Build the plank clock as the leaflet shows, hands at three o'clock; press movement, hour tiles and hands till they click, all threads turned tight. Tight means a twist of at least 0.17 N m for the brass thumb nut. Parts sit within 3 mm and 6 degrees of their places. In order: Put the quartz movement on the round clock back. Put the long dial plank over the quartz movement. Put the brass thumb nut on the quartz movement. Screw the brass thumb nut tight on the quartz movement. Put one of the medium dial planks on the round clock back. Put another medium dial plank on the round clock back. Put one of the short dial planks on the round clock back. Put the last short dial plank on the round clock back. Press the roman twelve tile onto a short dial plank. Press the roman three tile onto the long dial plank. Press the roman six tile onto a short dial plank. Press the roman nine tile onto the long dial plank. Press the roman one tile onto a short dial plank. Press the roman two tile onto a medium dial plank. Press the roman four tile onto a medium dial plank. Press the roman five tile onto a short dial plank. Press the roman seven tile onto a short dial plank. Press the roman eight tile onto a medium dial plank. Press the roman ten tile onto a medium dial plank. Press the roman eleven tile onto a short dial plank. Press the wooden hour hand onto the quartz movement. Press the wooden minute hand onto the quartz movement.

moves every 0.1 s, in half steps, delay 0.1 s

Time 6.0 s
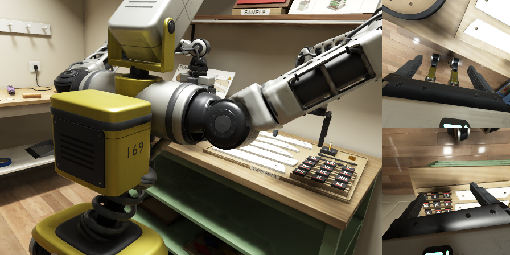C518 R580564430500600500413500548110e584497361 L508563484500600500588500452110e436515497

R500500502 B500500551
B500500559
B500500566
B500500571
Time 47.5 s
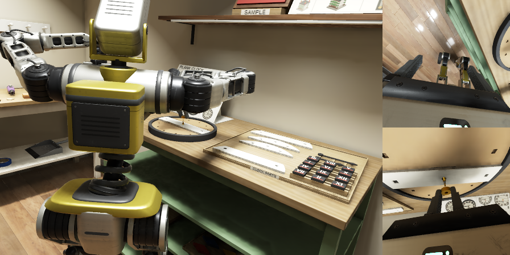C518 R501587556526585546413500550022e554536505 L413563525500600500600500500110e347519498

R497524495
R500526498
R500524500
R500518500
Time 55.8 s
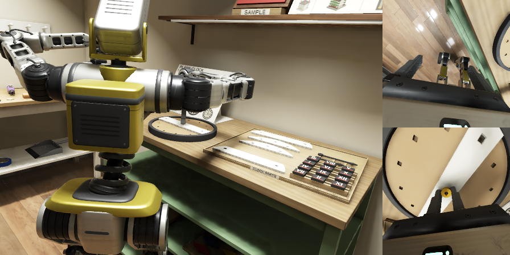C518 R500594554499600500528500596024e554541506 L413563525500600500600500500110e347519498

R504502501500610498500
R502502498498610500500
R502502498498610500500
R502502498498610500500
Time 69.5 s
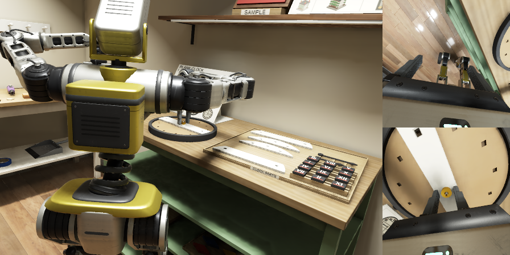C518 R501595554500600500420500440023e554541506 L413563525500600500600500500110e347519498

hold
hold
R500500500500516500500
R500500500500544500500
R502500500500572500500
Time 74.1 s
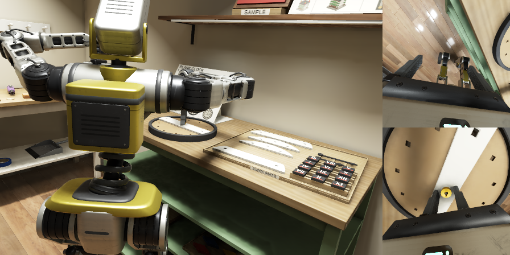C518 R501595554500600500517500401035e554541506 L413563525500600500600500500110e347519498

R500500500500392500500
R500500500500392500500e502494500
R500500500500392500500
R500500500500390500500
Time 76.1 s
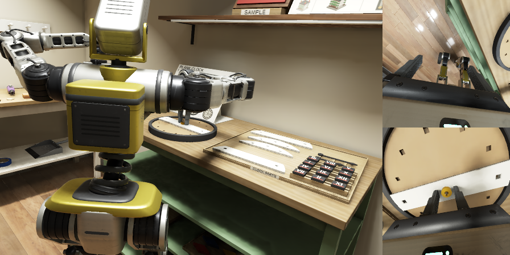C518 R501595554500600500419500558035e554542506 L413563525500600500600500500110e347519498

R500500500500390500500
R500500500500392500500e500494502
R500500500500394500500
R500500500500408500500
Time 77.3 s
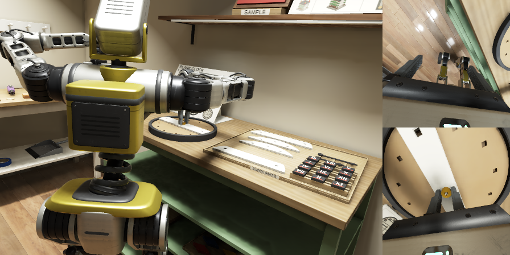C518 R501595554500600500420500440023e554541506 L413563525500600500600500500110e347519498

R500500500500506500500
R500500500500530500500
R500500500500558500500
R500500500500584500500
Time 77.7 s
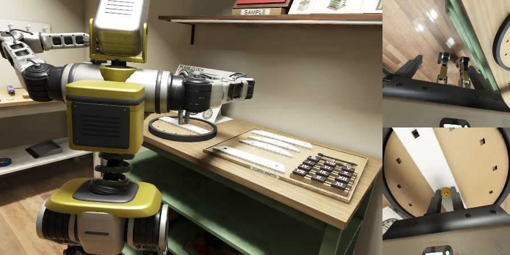C518 R501595554500600500409500459023e554542506 L413563525500600500600500500110e347519498

R500500500500600500500
R502500500500608500500
R502500500500608500500e502494502
R502500500500608500500
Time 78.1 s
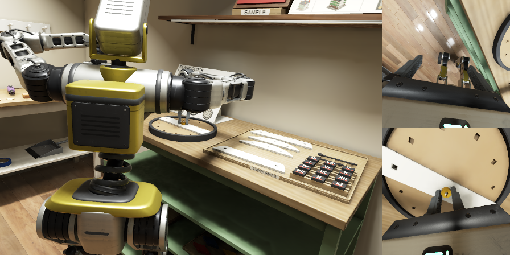C518 R500595554500600500403500524023e554541506 L413563525500600500600500500110e347519498

R502500500500610500500
R502500500500610500500
R502500500500608500500
R502500500500608500500
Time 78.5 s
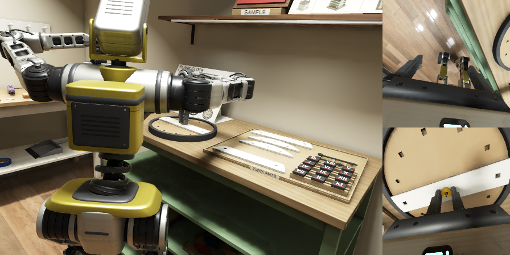C518 R500595554500600500450500587023e554542506 L413563525500600500600500500110e347519498

R502500500500610500500
R502500500500610500500e502494500
R502500500500608500500
R502500498500608500500
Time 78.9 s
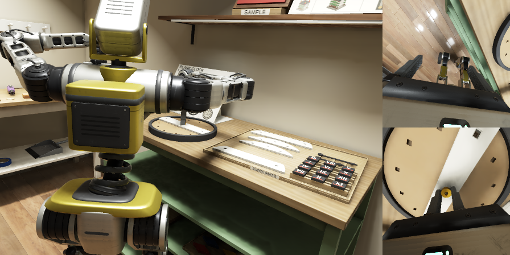C518 R500595555500600500528500596023e554541506 L413563525500600500600500500110e347519498

R502500498500610500500
R502500498500610500500
R502500498500608500500
R502500498498608500500e502496500
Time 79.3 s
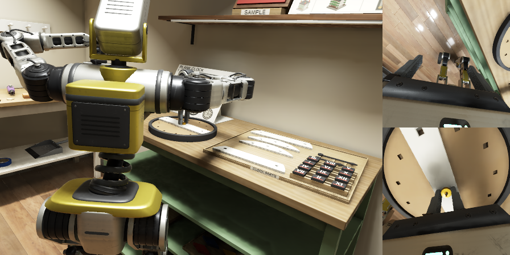C518 R500595555500600501589500546023e554542506 L413564525500600500600500500110e347519498

R502500498498608500500
R500500498500608500500
R500500498500610500500
R500500498500610502500
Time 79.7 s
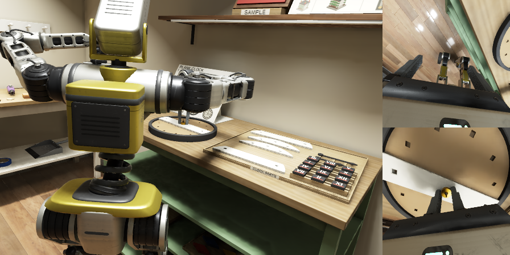C518 R501595555500600501595500468023e554541506 L413563525500600500600500500110e347519498

R500500498500608502500
R500500498500608500500e502494500
R500500498500608500500
R500500498500608502500
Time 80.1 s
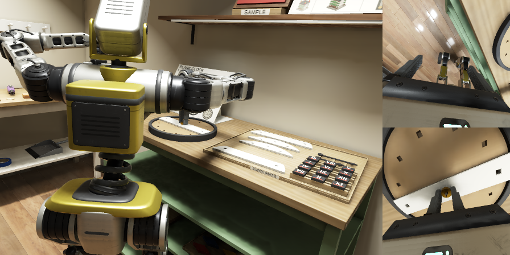C518 R501595555500600500543500409023e554541506 L413563525500600500600500500110e347519498

R500500500500606502500
R500500500500594500500
R500500500500574500500
R500500500500544500500
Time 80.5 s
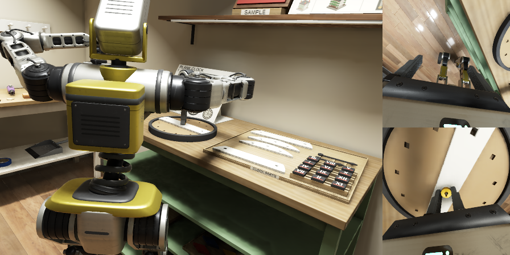C518 R501595554500600500472500404023e554541506 L413563525500600500600500500110e347519498

hold
hold
hold
R500500500500500500511
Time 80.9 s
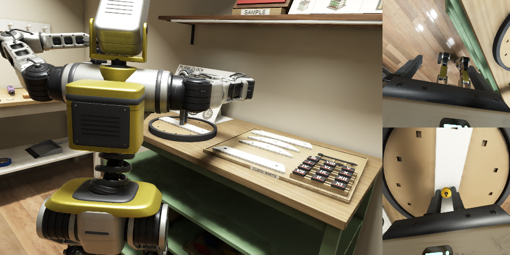C518 R501595554500600500460500408023e554542506 L413563525500600500600500500110e347519498

hold
hold
hold
R500500500500484500500
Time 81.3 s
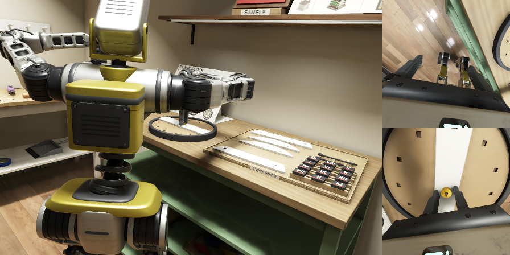C518 R501595554500600500460500408034e554542506 L413563525500600500600500500110e347519498

R500500500500456500500
R500500500500428500500
R500500500500406500500e502494500
R500500500500396500500
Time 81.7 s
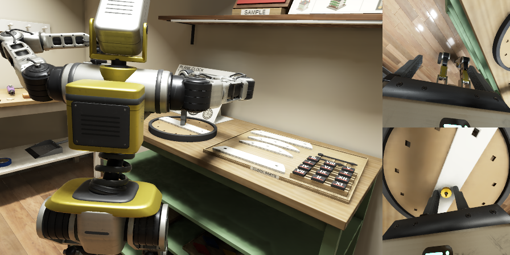C518 R501595554500600500507500400034e554541506 L413563525500600500600500500110e347519498

R500500500500392500500
R500500500500392500500
R500500500500392500500
R500500500500392500500
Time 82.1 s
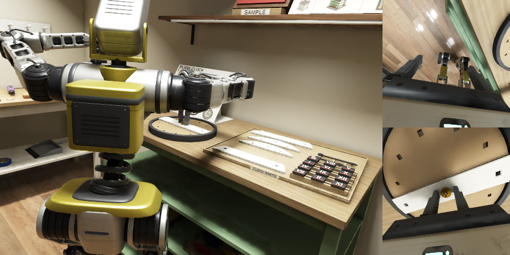C518 R501595554500600500577500436034e554541506 L413563525500600500600500500110e347519498

R500500500500390500500
R500500500500390500500
R500500500500392500500
R500500500500392500500e502496500
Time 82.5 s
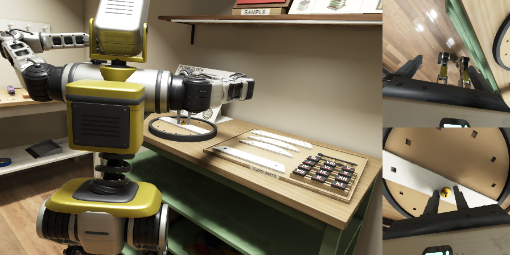C518 R501595554500600500598500521034e554542506 L413563525500600500600500500110e347519498

R500500500500392500500
R500500500500392500500
R500500500500392500500
R500500500500392500500
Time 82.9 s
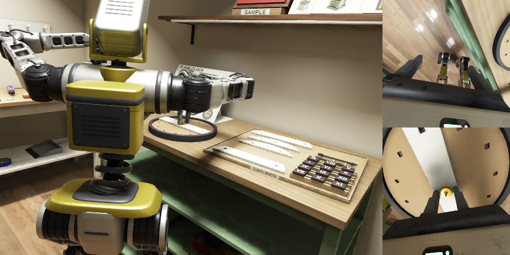C518 R501595554500600500561500579034e554541506 L413563525500600500600500500110e347519498

R500500500500390502500
R500500500500390500500
R500500500500392500500e502494500
R500500500500392500500
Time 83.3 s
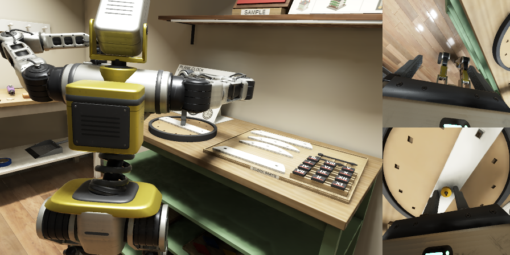C518 R501595554500600500485500599034e554541506 L413563525500600500600500500110e347519498

R500500500500392500500
R500500500500392500500
R500500500500392500500
R500500500500392500500
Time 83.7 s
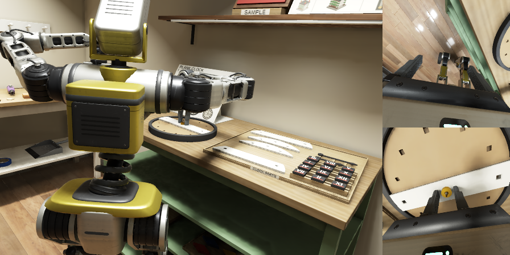C518 R501595554500600500419500558034e554541506 L413563525500600500600500500110e347519498

R500500500500392500500
R500500500500390500500
R500500500500390500500
R500500500500400500500
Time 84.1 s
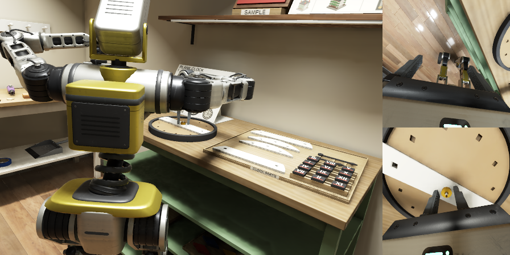C518 R501595554500600500402500481034e554542506 L413563525500600500600500500110e347519498

R500500500500416500500e500494502
R500500500500442500500
R500500500500472500500
R500500500
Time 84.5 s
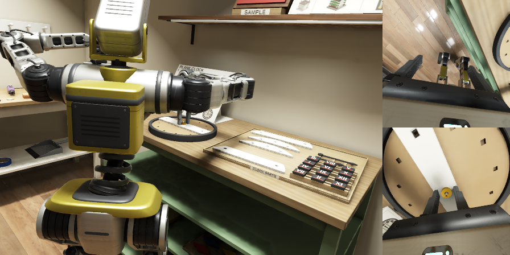C518 R501595554500600500420500440034e554541506 L413563525500600500600500500110e347519498

hold
R500500500500502500495
hold
R500500500500500500495
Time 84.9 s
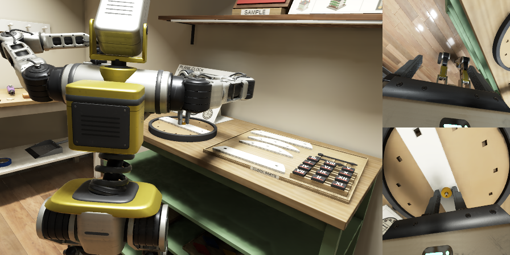C518 R501595554500600500419500441025e554541506 L413563525500600500600500500110e347519498

hold
R500500500500500500495
hold
R500500500500500500495
hold
R500500500500514500500
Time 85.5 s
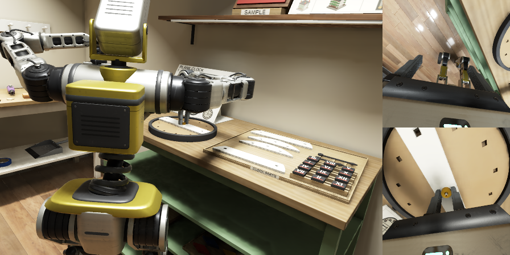C518 R501595554500600500420500441024e554541506 L413563525500600500600500500110e347519498

R500500500500542500500
R500500500500570500500
R500500500500590500500
R500500500500600500500
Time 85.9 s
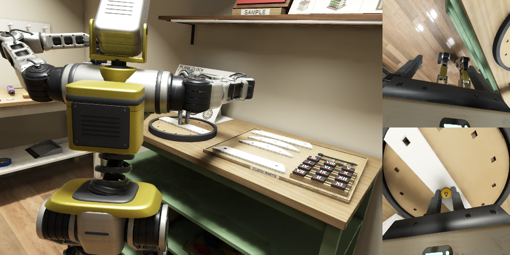C518 R501595554500600500403500474024e554542506 L413563525500600500600500500110e347519498

R502500500500602500500
R502500500500604500500
R502500500500604500500e500494502
R502500500500596500500
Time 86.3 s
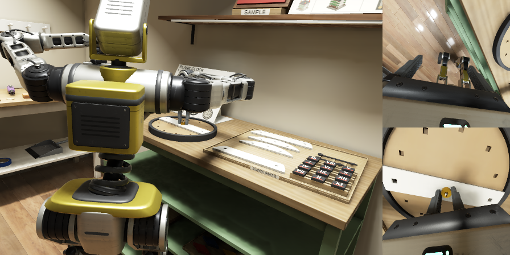C518 R500595554500600500412500548024e554542506 L413563525500600500600500500110e347519498

R502500500500582500500
R502500500500556500500
R502500500500526500500
hold
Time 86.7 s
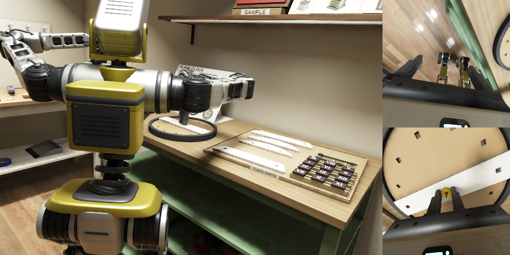C518 R500595554500600500447500585024e554541506 L413563525500600500600500500110e347519498

hold
R502500500500520500500
R502500500500542500500
R502500500500558500500
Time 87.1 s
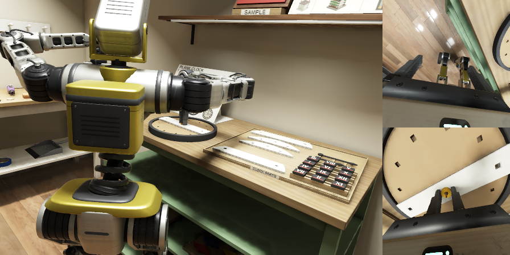C518 R500595554500600500461500592024e554542506 L413563525500600500600500500110e347519498

R502500500500568500500
R502500500500572500500
R502500500500572500500
R502500500498564500500
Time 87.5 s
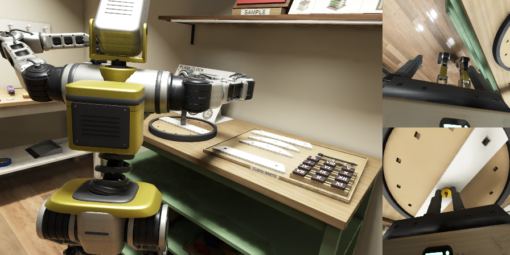C518 R500595554500600500505500600024e554542506 L413563525500600500600500500110e347519498

R502500498498552500500e500494502
R500500500500530500500
hold
hold
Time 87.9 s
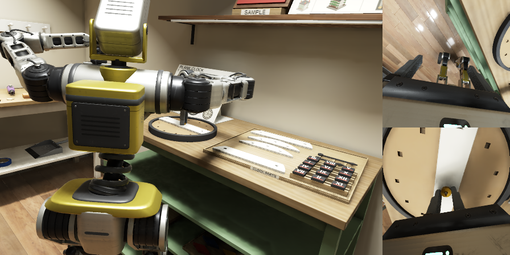C518 R501595554500600500535500594024e554541506 L413563525500600500600500500110e347519498

R500500500500512500500
R500500500500524500500
R500500500500528500500
R500500500500526500500
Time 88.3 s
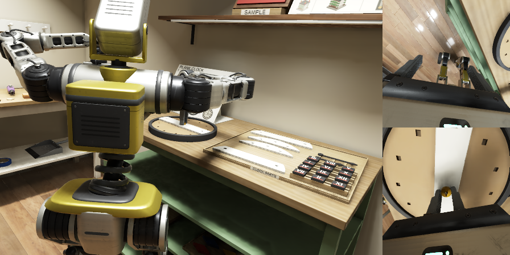C518 R501595554500600500545500589024e554541506 L413563525500600500600500500110e347519498

R500500500500516500500
R500500500500506500505
hold
R500500502500500500505
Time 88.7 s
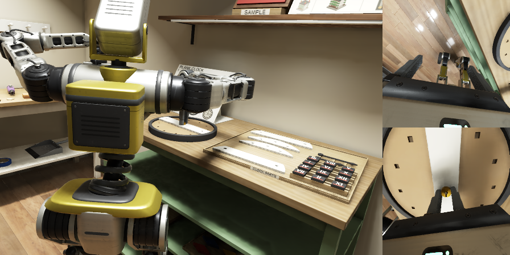C518 R501595554500600500554500584023e554541506 L413563525500600500600500500110e347519498

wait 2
R500500500500518500500
R500500500500540500500
R500500500500556500500
R500500500500566500500
